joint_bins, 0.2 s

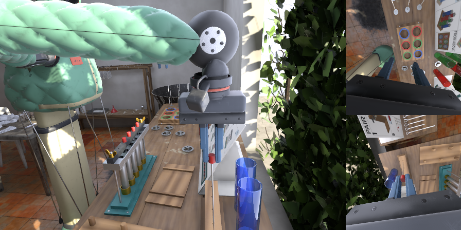R joints 101 55 -110 68 -80 82 -86, 907 -608 304, 0 0 -100, -99 -12 0, 12. L joints 114 91 -107 140 -85 95 -57, 464 433 369, 0 0 -100, 96 -27 0, 50. Torso joints 840. Camera 946 -962 510, -28 90 -32, 96 27 -7

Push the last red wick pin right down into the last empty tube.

129 128 129 128 128 130 128 1 128 128 128 128 128 128 128 117 128
